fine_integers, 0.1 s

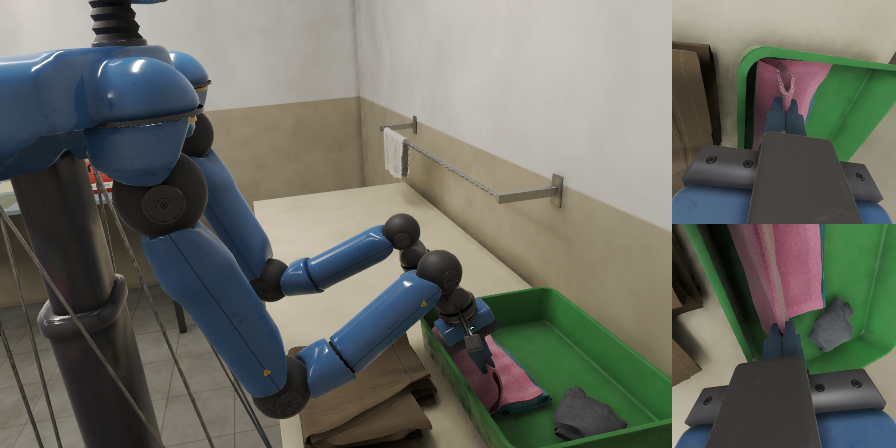R 574 -149 111, 40 0 -92, 92 0 40, 5. L 575 44 111, 40 0 -91, 91 0 40, 5. Base. Camera 184 -845 702, 17 92 -36, 98 -21 -7
57398,-14876,11087,19984,19878,4136,504,57525,4417,11118,19962,19876,4207,526,0,0,0

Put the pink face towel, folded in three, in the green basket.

58060,-14986,9876,20082,20026,3815,0,58098,4559,9909,20136,20055,3957,401,0,21,0
